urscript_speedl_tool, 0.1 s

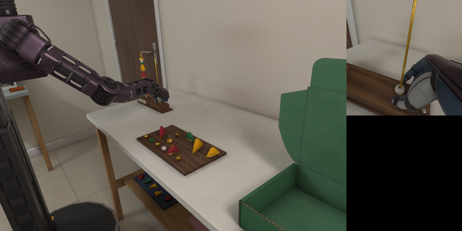R -109 406 1234, -24 82 52, 82 -12 57, 16, tips 13 20 105, 13 59 105, 5 37 61, -8 34 54, -18 33 49. Base. Camera 458, -3 38 93, 100 9 0

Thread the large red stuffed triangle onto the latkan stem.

speedl(in_tool([-0.014, 0.004, -0.015, 0.00, 0.00, 0.00]), a=5)
rq_move(206)
set_thumb([0.000, 0.000, 0.000])
set_index([0.000, 0.000, 0.000])
set_middle([0.000, 0.000, 0.000])
set_ring([0.000, 0.000, 0.000])
set_little([0.000, 0.000, 0.000])
set_base([0.000, 0.000, 0.00])
